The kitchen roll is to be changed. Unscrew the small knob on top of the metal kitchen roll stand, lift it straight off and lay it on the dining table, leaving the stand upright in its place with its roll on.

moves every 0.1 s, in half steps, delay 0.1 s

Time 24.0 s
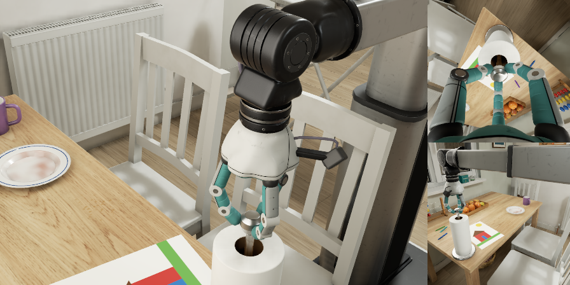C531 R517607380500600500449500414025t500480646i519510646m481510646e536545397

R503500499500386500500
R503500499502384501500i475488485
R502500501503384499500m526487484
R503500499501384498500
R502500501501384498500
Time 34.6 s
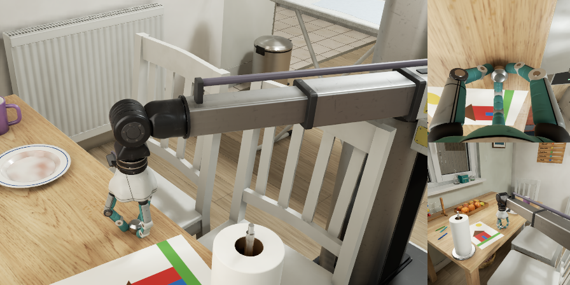C531 R466674452500600500599500512029t500479646i520512646m479511646e490613460

R502500501498500506500t500495500i504502500m497503500
R502500501496500511500t500489500i508505500m493505500
R502498501494500517500t500487500i511506500m490507500
R504494501492500525500t500488500i511506500m489506500
R510490503491500529500m493504500
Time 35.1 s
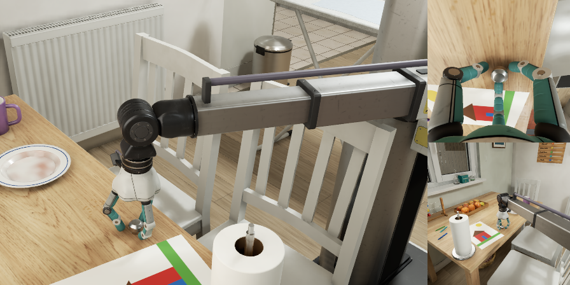C531 R466674452491600497599509511050t500467646i528517646m472516646e497613462

R517486506490500532500
R529482507490500532500
R544480512490500530500
R558482517492500525500
R565486521494500517500
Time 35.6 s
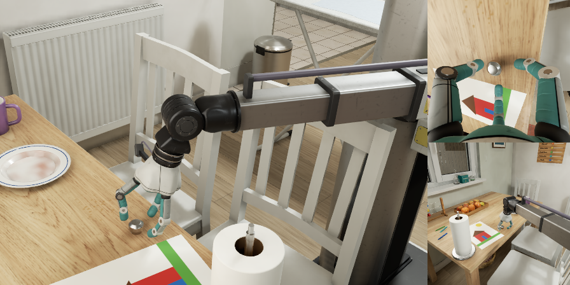C531 R473670454464593488593537509061t500462646i534520646m467519646e521613470

R569492522497500510500
R569496522
R563500520
R553500517
R540500513
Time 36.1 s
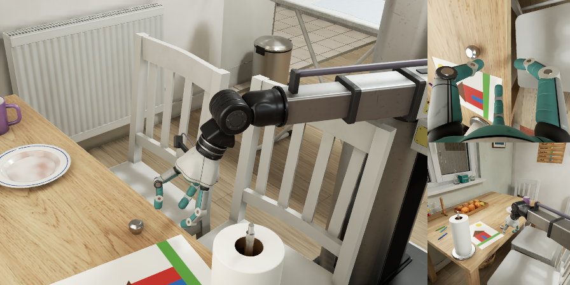C531 R488668459459590486590543508061t500462646i534520646m467519646e538613475

R527500509
R513500504
hold
hold
hold
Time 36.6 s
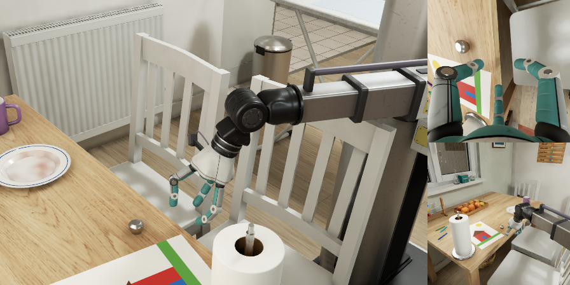C531 R494668461459590486590542508061t500462646i534520646m467519646e544613477

hold
hold
hold
hold
hold
